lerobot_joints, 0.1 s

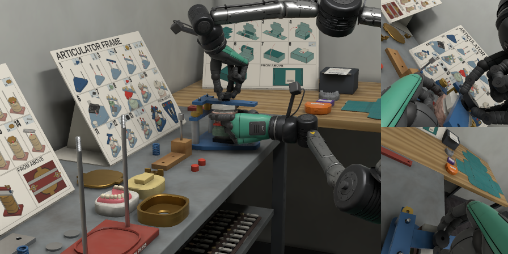R joints 114 -6 -121 33 102 -115 142, 609 -113 138, 0 -1 -100, -39 -92 1, 23, tips 15 27 124, 24 66 125, 6 65 125, -10 43 56, -22 42 51. L joints 39 3 -59 88 -58 -60 167, 606 -104 85, 79 -62 -1, -62 -79 0, 43, tips 14 -8 124, 14 -86 125, 6 -45 63, -10 -43 56, -22 -42 51. Torso joints 197. Base. Camera 94 1347 479, 37 -89 -27, -92 -38 -1
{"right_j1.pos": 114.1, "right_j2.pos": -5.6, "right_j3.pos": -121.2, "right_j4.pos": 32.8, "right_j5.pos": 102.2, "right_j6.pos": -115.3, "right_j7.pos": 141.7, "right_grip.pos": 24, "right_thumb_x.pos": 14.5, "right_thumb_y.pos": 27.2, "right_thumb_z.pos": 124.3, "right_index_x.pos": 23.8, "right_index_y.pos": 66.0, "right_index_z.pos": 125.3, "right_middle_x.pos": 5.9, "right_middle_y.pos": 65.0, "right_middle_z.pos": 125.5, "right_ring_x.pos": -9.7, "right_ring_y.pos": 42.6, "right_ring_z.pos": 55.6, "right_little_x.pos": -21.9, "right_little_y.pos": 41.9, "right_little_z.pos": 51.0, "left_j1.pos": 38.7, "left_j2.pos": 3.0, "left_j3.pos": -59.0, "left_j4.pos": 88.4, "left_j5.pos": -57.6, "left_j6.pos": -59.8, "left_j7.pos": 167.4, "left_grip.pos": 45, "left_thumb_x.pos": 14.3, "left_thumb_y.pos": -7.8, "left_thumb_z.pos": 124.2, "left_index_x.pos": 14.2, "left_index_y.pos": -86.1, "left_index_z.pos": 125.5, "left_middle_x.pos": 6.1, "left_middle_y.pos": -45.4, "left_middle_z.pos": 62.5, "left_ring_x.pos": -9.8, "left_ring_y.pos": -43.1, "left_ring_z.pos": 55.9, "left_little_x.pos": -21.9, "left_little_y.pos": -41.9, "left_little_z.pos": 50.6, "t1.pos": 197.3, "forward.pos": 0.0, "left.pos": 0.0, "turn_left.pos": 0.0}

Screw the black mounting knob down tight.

{"right_j1.pos": 114.9, "right_j2.pos": -4.4, "right_j3.pos": -121.0, "right_j4.pos": 35.7, "right_j5.pos": 102.0, "right_j6.pos": -114.6, "right_j7.pos": 141.8, "right_grip.pos": 27, "right_thumb_x.pos": 14.6, "right_thumb_y.pos": 27.0, "right_thumb_z.pos": 124.0, "right_index_x.pos": 23.7, "right_index_y.pos": 67.2, "right_index_z.pos": 125.2, "right_middle_x.pos": 5.9, "right_middle_y.pos": 66.2, "right_middle_z.pos": 125.2, "right_ring_x.pos": -9.8, "right_ring_y.pos": 42.8, "right_ring_z.pos": 55.3, "right_little_x.pos": -21.5, "right_little_y.pos": 41.6, "right_little_z.pos": 51.2, "left_j1.pos": 38.7, "left_j2.pos": 3.0, "left_j3.pos": -58.9, "left_j4.pos": 88.5, "left_j5.pos": -57.6, "left_j6.pos": -59.9, "left_j7.pos": 167.3, "left_grip.pos": 29, "left_thumb_x.pos": 16.8, "left_thumb_y.pos": -26.5, "left_thumb_z.pos": 122.6, "left_index_x.pos": 15.9, "left_index_y.pos": -67.3, "left_index_z.pos": 124.3, "left_middle_x.pos": 6.2, "left_middle_y.pos": -45.0, "left_middle_z.pos": 62.7, "left_ring_x.pos": -9.9, "left_ring_y.pos": -43.0, "left_ring_z.pos": 55.8, "left_little_x.pos": -21.4, "left_little_y.pos": -41.5, "left_little_z.pos": 50.9, "t1.pos": 197.4, "forward.pos": 0.0, "left.pos": -0.1, "turn_left.pos": 0.0}
